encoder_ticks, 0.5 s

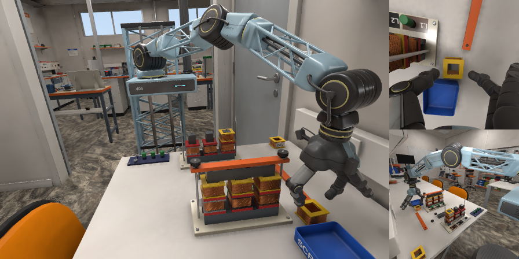R joints -39 76 -24 43 28 70 -77, 824 462 71, -11 -1 -99, -12 99 0, 65, tips 0 -45 172, 30 123 159, 0 43 173, -30 123 158. Torso joints 535. Camera 1231 133 430, -94 7 -34, 9 99 -6
1608,2917,1776,2541,2365,2846,1170,65,0,-45,172,30,123,159,0,43,173,-30,123,158,535

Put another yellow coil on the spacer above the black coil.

1609,2924,1783,2552,2367,2821,1163,65,0,-46,172,30,125,156,0,43,174,-30,124,157,535
